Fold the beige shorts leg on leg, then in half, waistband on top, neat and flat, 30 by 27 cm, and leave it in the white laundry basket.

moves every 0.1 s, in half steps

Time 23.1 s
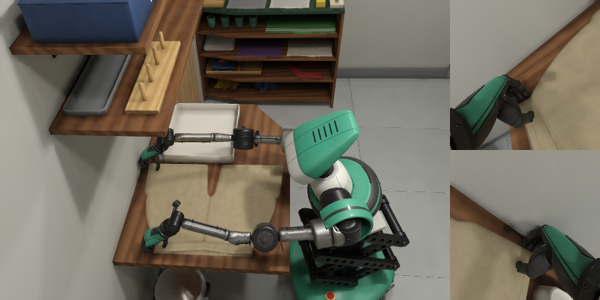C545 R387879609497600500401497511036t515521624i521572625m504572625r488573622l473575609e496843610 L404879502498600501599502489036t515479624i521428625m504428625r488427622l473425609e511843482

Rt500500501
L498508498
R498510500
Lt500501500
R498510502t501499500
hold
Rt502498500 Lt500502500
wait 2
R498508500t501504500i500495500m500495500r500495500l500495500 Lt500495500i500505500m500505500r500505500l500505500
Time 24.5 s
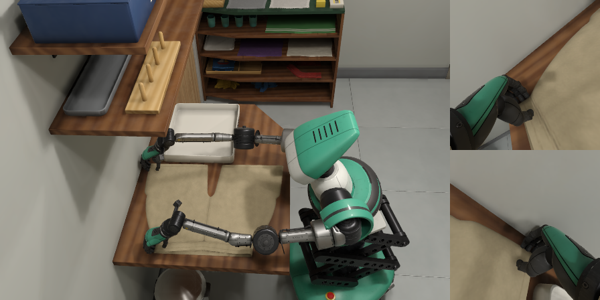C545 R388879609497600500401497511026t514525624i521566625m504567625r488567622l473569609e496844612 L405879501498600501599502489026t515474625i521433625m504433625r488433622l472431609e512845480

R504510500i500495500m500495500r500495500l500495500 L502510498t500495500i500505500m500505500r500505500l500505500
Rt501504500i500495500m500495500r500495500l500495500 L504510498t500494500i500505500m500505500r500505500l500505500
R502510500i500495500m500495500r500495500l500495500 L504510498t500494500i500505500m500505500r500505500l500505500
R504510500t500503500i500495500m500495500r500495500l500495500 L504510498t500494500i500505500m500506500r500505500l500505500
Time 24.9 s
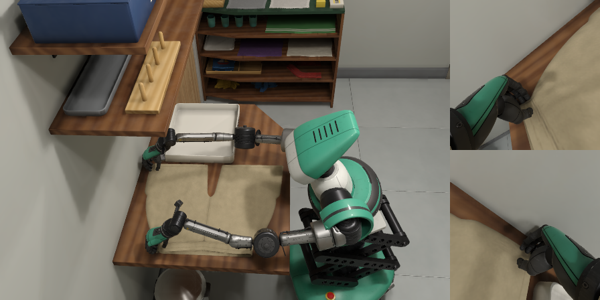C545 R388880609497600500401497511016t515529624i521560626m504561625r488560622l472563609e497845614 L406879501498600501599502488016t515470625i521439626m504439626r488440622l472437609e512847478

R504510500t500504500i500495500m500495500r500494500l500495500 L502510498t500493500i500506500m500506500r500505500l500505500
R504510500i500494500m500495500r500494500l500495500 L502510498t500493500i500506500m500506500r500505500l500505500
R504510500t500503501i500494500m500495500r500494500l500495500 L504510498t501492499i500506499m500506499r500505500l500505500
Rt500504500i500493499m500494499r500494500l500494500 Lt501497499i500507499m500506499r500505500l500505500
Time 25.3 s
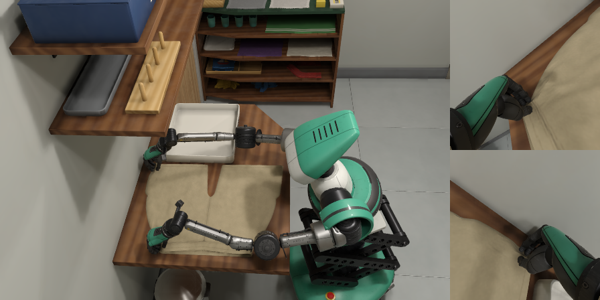C545 R390879609496600500401496511007t515533624i521556626m504555626r488553622l472557609e498847616 L407879501498600501599502489005t514465626i521445626m504445626r488446622l472444609e512848476

Rt500504500i500492498m500494499r500494500l500494500 Li500506499m500506499r500506500l500505500
Rt500505500i500492498m500494500l500494500 Li500506499m500506499r500506500l500505500
Rt500501500i500496499m500495500 Li500506498m500507499l501505500
Rt501508498i499494498m500498499 Lt502484496i499506498m500504498
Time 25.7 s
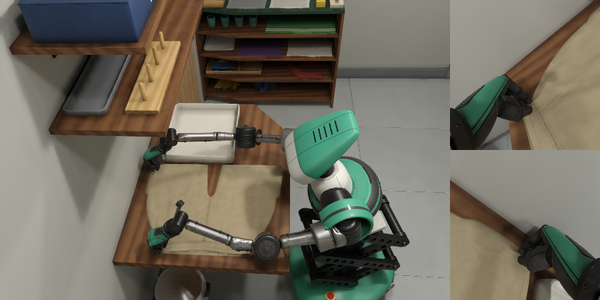C545 R390879609496600500401496511002t515534625i522552626m504550626r487548622l472550610e498847617 L407879501497600501599503488003t515467625i522449626m504449626r487452622l472450609e512849476

Rt502521493i498487495m501494497 L500512498t503472490i498512495m501507496
Rt504532486i498483492m501492495 Lt504463484i498516492m501509494
R500510502t504534485i498481492m501491495r500499500 Li498518492
L498510498
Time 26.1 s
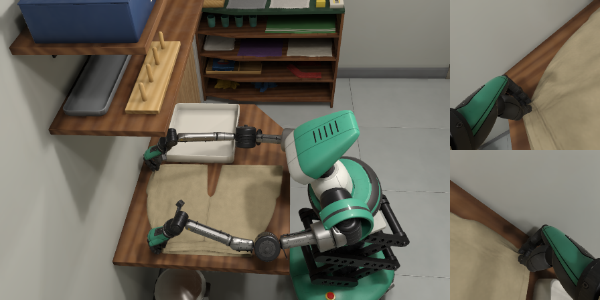C545 R390879608496600500401496511000t514536624i520551626m505549626r487548622l472549609e498847617 L408879501497600501599503488000t514464625i520449626m504448626r487453622l473452609e512849476

Ri499480491
hold
Lt504466484m501510495
Rt504533485
R498510500
R502502500 L502506498i497519491
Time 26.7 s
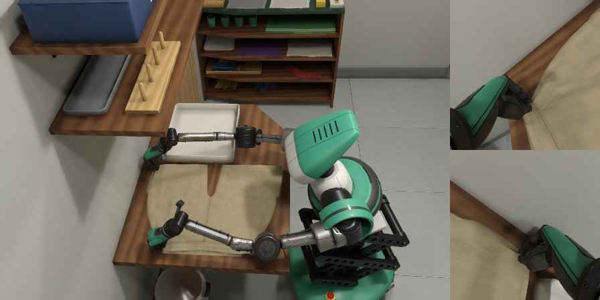C545 R390879609496600500401496511000t515536625i521551626m505550626r487547622l472549609e498847617 L408879501497600501599503488000t515463625i522449626m503450626r488453622l473452609e512849476

R506494500502500500500m500490495 L504500498498498502500
R510482500502500502500 L506492496498498504500
R514472498502500504500 L510486496500500506500
R518464498500500506500 L512478498502500506500
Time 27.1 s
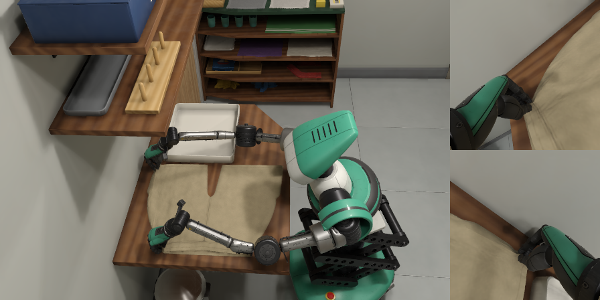C545 R391876608495600501401495511000t515537625i521551626m506550626r487547622l472549609e499848621 L408878501495600500599505489000t515462625i522449626m503450626r488453622l473452609e513851473

R522466499500500506500 L516478498502500506500
R524466499500500508500 L516478498500500508500
R526468497502500508500 L516480496500500510500
R526470497502500508500 L516480496502500510500
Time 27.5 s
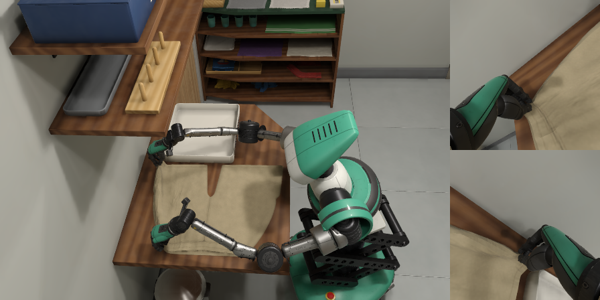C545 R395870608490600501401490511000t515537625i521551626m506550626r487547622l472549609e503849628 L411874501490600501599510489000t515462625i522449626m503450626r488453622l473452609e515854467

R526474497500500508500 L518484498502500508500
R524478499500500508500 L516486498502500508500
R520482499500500506500 L512490498500500506500
R512490500500500504500 L508492498
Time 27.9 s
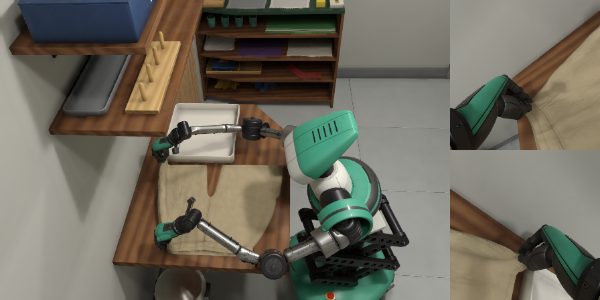C545 R400864608484599502402484511000t515537625i521551626m506550626r487547622l472549609e506850633 L414870500483599501598517489000t515462625i522449626m503450626r488453622l473452609e517857463

hold
hold
hold
hold
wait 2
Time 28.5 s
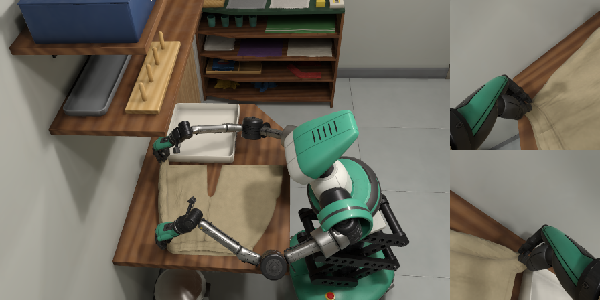C545 R401864607483599502402483511000t515537625i521551626m506550626r487547622l472549609e507850634 L414870500483599501598517489000t515462625i522449626m503450626r488453622l473452609e517858462

hold
R508492498500500502500 L504496498502500504500
R518482496502500506500 L510490498502500506500
R526474497502500508500 L516486498502500508500
R530472497502498508500 L518482500502500508500
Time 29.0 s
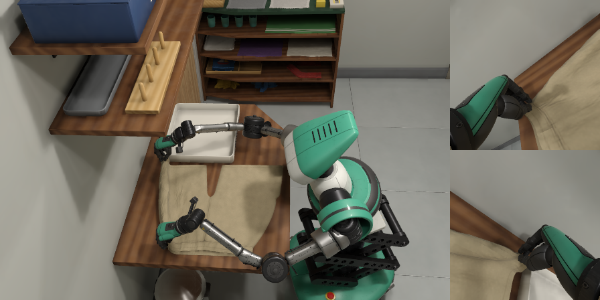C545 R403862607481598503403480511000t515537624i521551626m506550626r487547622l472549609e509850637 L415869500481598502598519490000t515462625i522449626m503450626r488453622l473452609e519859460

R534470499500498508500 L518482498502500508500
R536466497500500510500 L520482497502500510500
R540464495500500510500 L524480497502500510500m502509495
R542462493502500510500 L526478497502500512500
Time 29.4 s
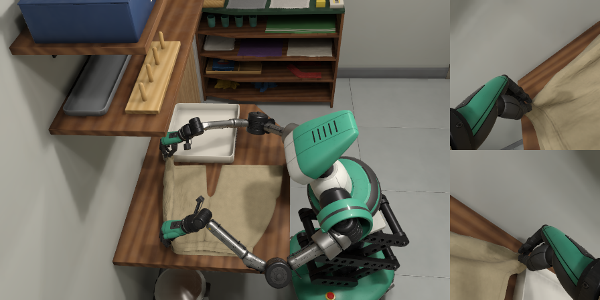C545 R410855606473596503404473511000t515537624i522551626m506550626r487547622l472549609e513850643 L420864500473596503596527490000t515462625i522449626m503450625r488453622l473452609e521862456

R544460495502500512500 L526476497502502512500
R546458495502500512500 L526476497502502512500
R548458497500498512500 L528478497502500512500
R550458495500498512500 L530478497502500512500
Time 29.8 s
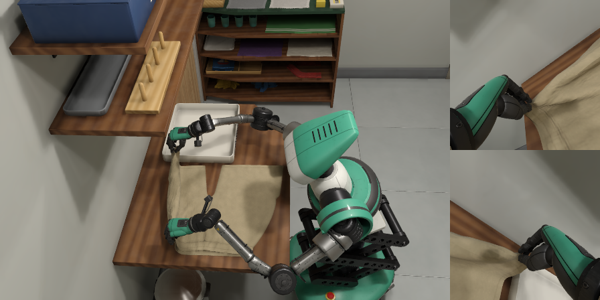C545 R418848605466594504407466510000t515537624i522551626m506550626r487547622l472549609e519848648 L424860499466594504593534490000t515462625i522449626m504450626r488453622l473452609e525865451

R550458495502500512500 L532478497502500512500e521508473
R552458493502500512500 L530476497502500514500
R552456495502500514500 L532478497502500514500
R554458495502500514500 L532480497502500512500
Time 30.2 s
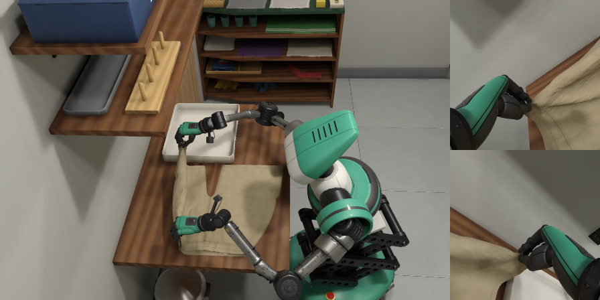C545 R428839604457590505410457509000t515537624i522551626m506550626r487547622l472549609e525846654 L430856499457590505590543490000t515462625i522449626m504450626r488453622l473452609e529867446

R554458495502500512500 L532478495502500512500
R552460495500500512500 L532480495502500512500
R550460495500500512500 L530480495502500512500
R550464495502500512500 L530480497502500512500
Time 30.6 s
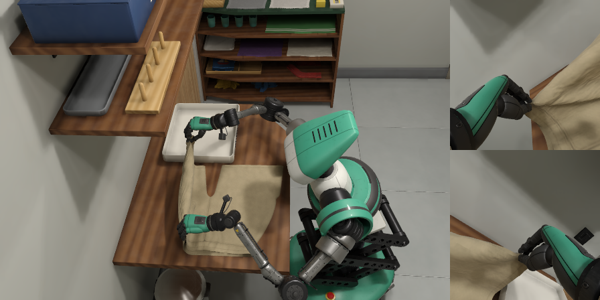C545 R440830603448585506415448509000t515537624i522552626m506550626r487547622l472549609e531843658 L437851498448585506585552491000t515462625i522449626m504450625r488453622l473452609e534869442

R550464495502500510500 L530480497502500512500
R548466495502500510500 L530484497502500512500
R546468495502500510500 L526484497500500510500
R542472495502500508500 L526486497500500508500
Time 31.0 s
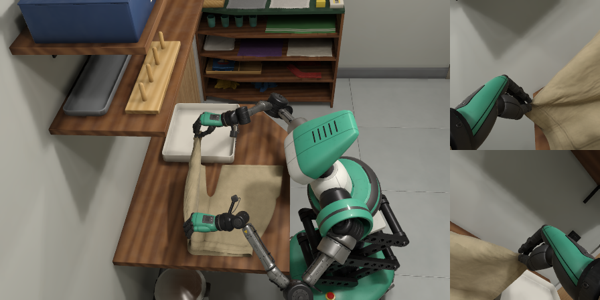C545 R448824602442581507419442509000t515537624i522552626m506550626r487547622l472549609e536840661 L442848498442581507581558491000t515462625i522449626m504450625r488453622l473452609e538871439

R538474495500500508500 L524486497500500508500
R534476497500500508500 L522490497502500508500
R532478497500500506500 L518492498502500508500
R526482499502500504500 L514492498
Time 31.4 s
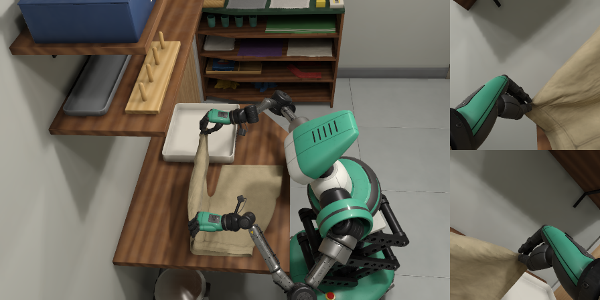C545 R456818601437578507423437508000t515537624i522552626m506550626r487547622l472549609e540838662 L446845497437577507577563492000t515462625i522449626m504450625r488453622l473452609e541872437

R516490498 L510494498500500502500
R506496500500500502500
hold
hold
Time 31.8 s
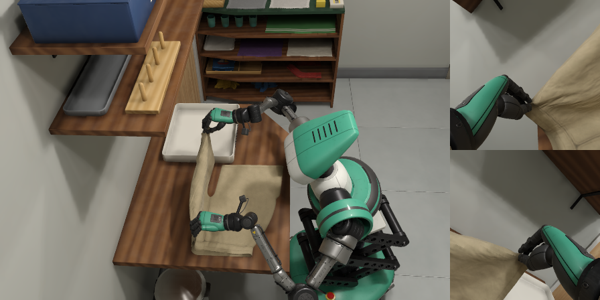C545 R458817601436577507424436508000t515537624i522552626m506550626r487547622l472549609e541837663 L447845497436577507576564492000t515462625i522449626m504450625r488453622l473452609e541872436

hold
hold
hold
R502496500
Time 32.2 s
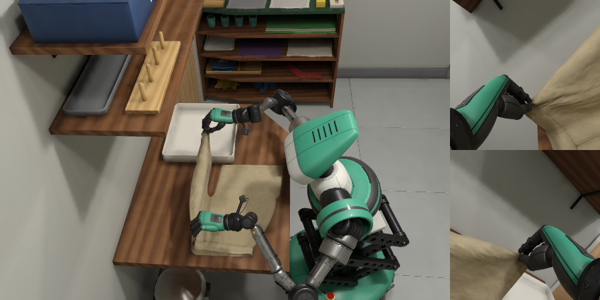C545 R458817601436577507424436508000t515537624i522552626m506550626r487547622l472549609e541837663 L447845497436577507576564492000t515462625i522449626m504450625r488453622l473452609e541872436

hold
hold
hold
hold
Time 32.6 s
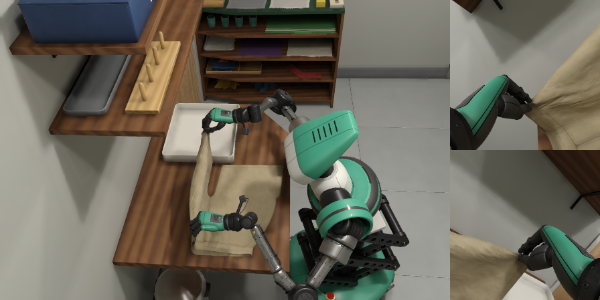C545 R458817601436577507424436508000t515537624i522552626m506550626r487547622l472549609e541837663 L447845497436577507576564492000t515462625i522449626m504450625r488453622l473452609e541872436

hold
hold
hold
hold
hold
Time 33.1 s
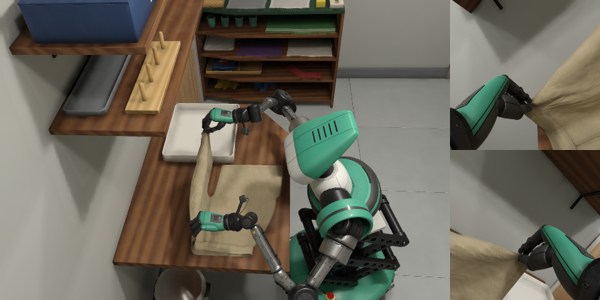C545 R458817601436577507424436508000t515537624i522552626m506550626r487547622l472549609e541837663 L447845497436577508576564492000t515462625i522449626m504450625r488453622l473452609e541872436

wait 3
R500498500 L500500500
R498498500 L498500500 B499500499
R496498500 L496500498 B498501499
R494498498500498500500 L496498496 B497501498
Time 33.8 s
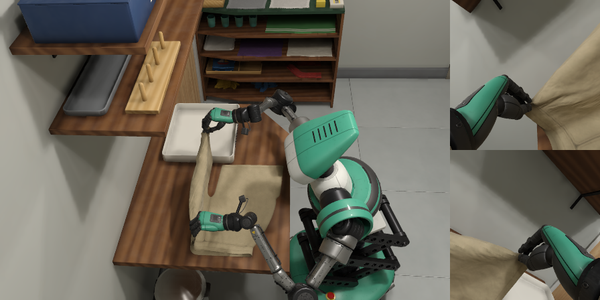C545 R458817601436577507424436508000t515537624i522552626m506550626r487547622l472549609e541837663 L447845497436577508576564491000t515462625i522449626m504450625r488453622l473452609e541872437

R492498496 L496496494500498502500 B496502498
R488498494 L494498494 B495502496
R484500496500498500500 L490500494500498500500 B494503496
R482498494 L490500492500498500500 B493502495
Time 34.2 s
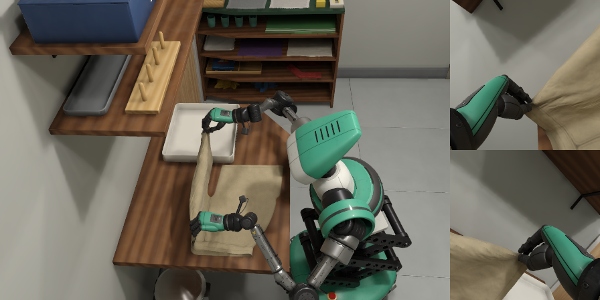C545 R458817601436577507423436508000t515537624i522552626m506550626r487547622l472549609e541838662 L447845497436577508576564492000t515462625i522449626m504450625r488453622l473452609e542872437

R480500494500498500500 L488498492500498500500e496492498 B492503495
R480498492500498500500 L488498492500498500500 B492503494
R478498490 L486498490500496500500 B491504493
R474498488500496502500 L484500488 B490504493
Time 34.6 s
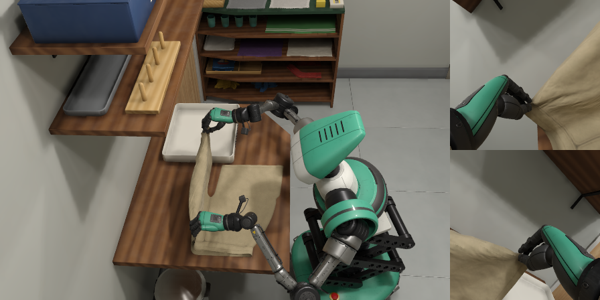C545 R458817601437577507423436508000t515537624i522552626m506550626r487547622l472549609e542840660 L447845497436577507576564492000t515462625i522449626m504450625r488453622l473452609e543871437

R472500490 L482498488 B488505493
R472498490500496500500 L482496486500496502500 B488505492
R470498486500496500500 L482498486 B487505491
R466498487 L480500486500496500500 B487505491
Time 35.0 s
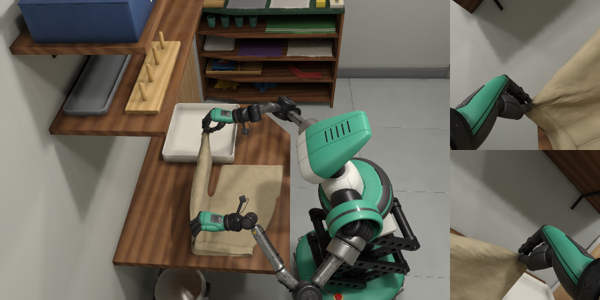C545 R458817601437577507423436508000t515537624i522552626m506550626r487547622l472549609e544842657 L447845497436576508576564492000t515462625i522449626m504450625r488453622l473452609e545871438

R464500487500496500500 L478500485500496500500 B486506491
R464498487500496500500 L478498485500496500500 B486506490
R461498485500496502500 L477498483500496500500 B485506489
R461498484500496502500 L475498483498494500500 B484506489
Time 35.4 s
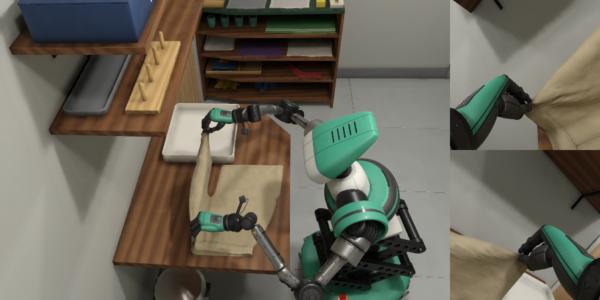C545 R458817601436577507423436508000t515537624i522552626m506550626r487547622l472549609e548844654 L447845497436577508576564492000t515462625i522449626m504450625r488453622l473452609e547870439

R459500484500496500500 L475498483 B484507489
R461496484500496500500 L475498483500496502500 B484507489
R459498483500494502500 L475500482502496502500 B484507489
R457500483 L473500482500494500500 B483506488
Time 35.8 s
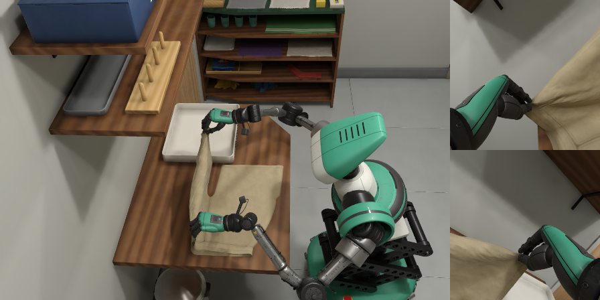C545 R458817600437577507423436508000t515537624i522552626m506550626r487547622l472549609e552845649 L447845496436576508576564492000t515462625i522449626m504450625r488453622l473452609e549870440

R457498485500496502500 L474498482500494500500 B483507488
R456498484500496500500 L474498482500494500500 B483507488
R456498482500494500500 L474498480 B483507488
R456498481 L472500481500496502500 B482507488
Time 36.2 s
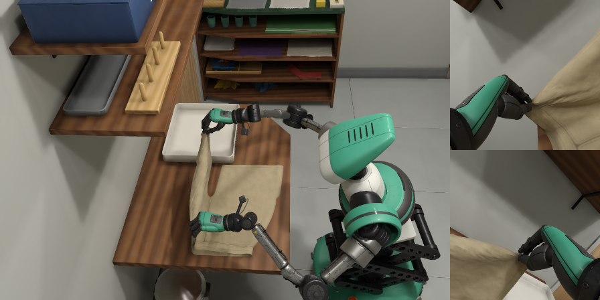C545 R458817600437577507423436508000t515537624i522552626m506550626r487547622l472549609e556845644 L447845496436577508576564492000t515462625i522449626m504450625r488453622l473452609e551868442

R458500485500496502500 L474498483498494502500 B482507488
R460498483500494502500 L476498483498494500500 B483507488
R459496483 L475496481500496500500 B484507489
R457500484500496500500 L473500484500496500500e492488501 B484507489
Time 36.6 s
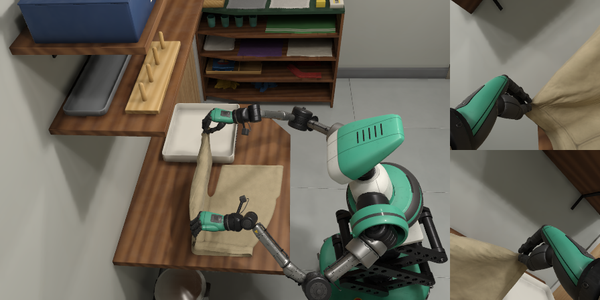C545 R458817600437577507423436508000t515537624i522552626m506550626r487547622l472549609e562844639 L447845496436577508576564492000t515462625i522449626m504450625r488453622l473452609e554867444

R457500482500496500500 L473500482500494500500 B483506489
R461498484500496502500 L475498482 B484506489
R463496486500496502500 L477498486500496502500 B484506489
R463498486500496502500 L477498484500496502500 B485507489
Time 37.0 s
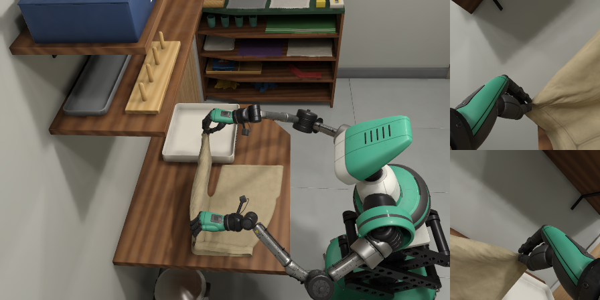C545 R458817601436577507424436508000t515537624i522552626m506550626r487547622l472549609e566843634 L448845497436576507576565492000t515462625i522449626m504450625r488453622l473452609e556865445

R461500485500496500500 L477500484500496500500 B485506490
R465498486500496500500 L479498484500496500500 B486506491
R467498486500496500500 L479500486500496500500 B487505491
R469498488500496502500 L481498488500496500500 B488505491
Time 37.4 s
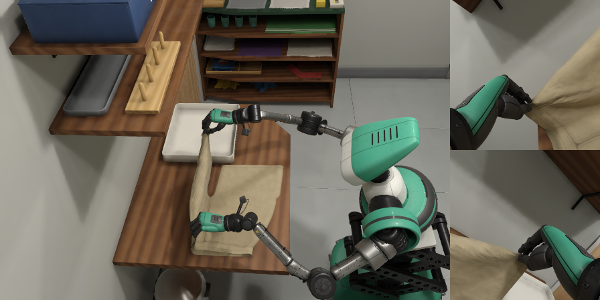C545 R458817600437577507423436508000t515537624i522552626m506550626r487547622l472549609e571841628 L448845496436577508576564492000t515462625i522449626m504450625r488453622l473452609e558864446

R471500488500496502500 L481498488500496500500 B488505491
R471500490 L483498489 B488505492
R475496491500498500500 L485498489500496502500 B489504493
R477496489500498500500 L487498489 B490504494
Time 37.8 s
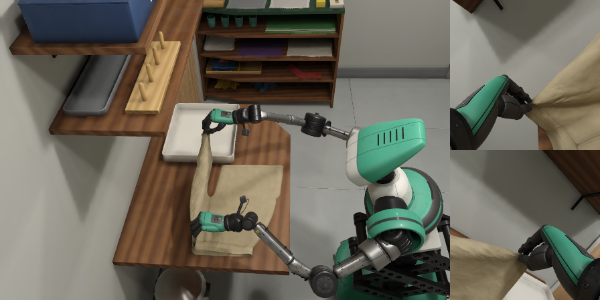C545 R458817600437577507423436508000t515537624i522552626m506550626r487547622l472549609e574840623 L448845496436576508576565492000t515462625i522449626m504450625r488453622l473452609e560863447

R477500491500498500500 L486500491 B491503494
R480500493500498500500 L488500493500498500500 B492503494
R484496494500498502500 L490498492 B494503495
R486498495500498502500 L492498494498498500500 B494503496
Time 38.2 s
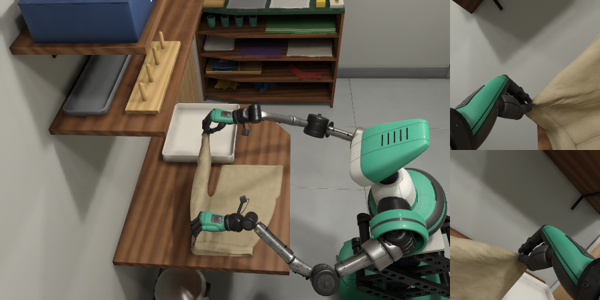C545 R458817601436577507424436508000t515537624i522552626m506550626r487547622l472549609e577838619 L448845496436576508576565492000t515462625i522449626m504450625r488453622l473452609e561862448

R488500495 L492498494 B495502497
R491500496500498500500 L495500495500498500500 B496501497
R496496499 L497496497 B497501498
R496500499
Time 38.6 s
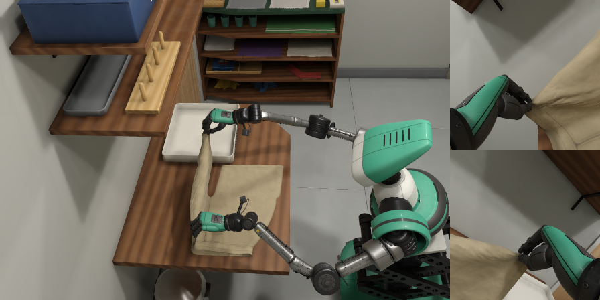C545 R458817600436577507424436508000t515537624i522552626m506550626r487547622l472549609e578837618 L448845496436576507576564492000t515462625i522449626m504450625r488453622l473452609e562862449

hold
hold
L500500500
hold
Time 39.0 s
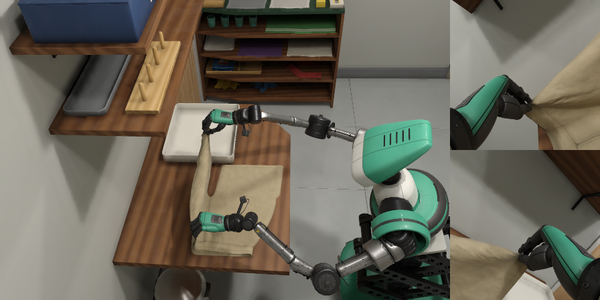C545 R458817600436577507424436508000t515537624i522552626m506550626r487547622l472549609e578837617 L448845496436576507576564492000t515462625i522449626m504450625r488453622l473452609e562862449

hold
hold
hold
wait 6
R512498499 L508498500
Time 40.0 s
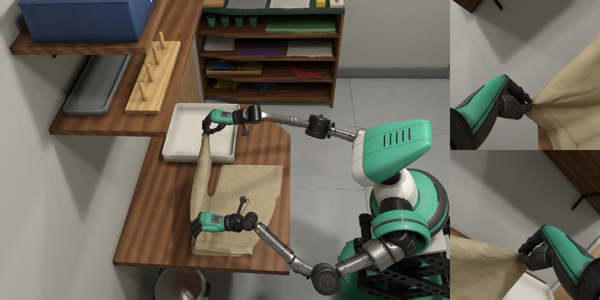C545 R458817600436577507424436508000t515537624i522552626m506550626r487547622l472549609e578837617 L448845496436576507576564492000t515462625i522449626m504450625r488453622l473452609e562862449

R525498500e514500523 L514498498
R535500499499498498500e521496534 L520498499501500502500
R541500498499498496500e524498535 L524496498
R545504497 L527500499
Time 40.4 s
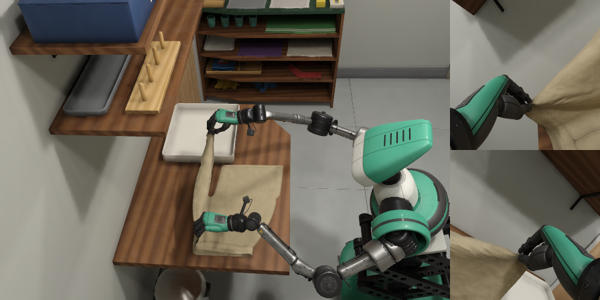C545 R464817600437577506423437507000t515537624i522552626m506550626r487547622l472549609e582838623 L451845496435576508575565492000t515462625i522449626m504450625r488453622l473452609e563863447

R545502499499498496500 L526500497
R549504500 L528500497499500502500
R551506499499498496500 L531500498
R553508499 L531502498501500502500
